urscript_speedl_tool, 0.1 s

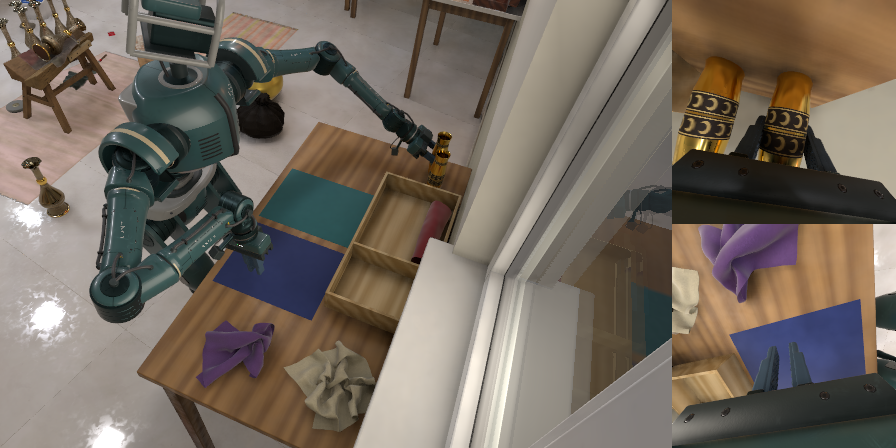R -141 982 687, 15 99 -8, -88 17 45, 16. L 420 1037 1200, 82 50 -27, 31 0 95, 48. Base. Camera 1102, 5 76 65, 100 -6 0

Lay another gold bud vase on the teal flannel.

speedl(in_tool([0.000, 0.000, 0.000, 0.00, 0.00, 0.00]), a=5) # right
rq_move(218) # right
speedl(in_tool([-0.014, -0.001, -0.033, 0.00, 0.00, 0.00]), a=5) # left
rq_move(157) # left
set_base([0.000, 0.000, 0.00])
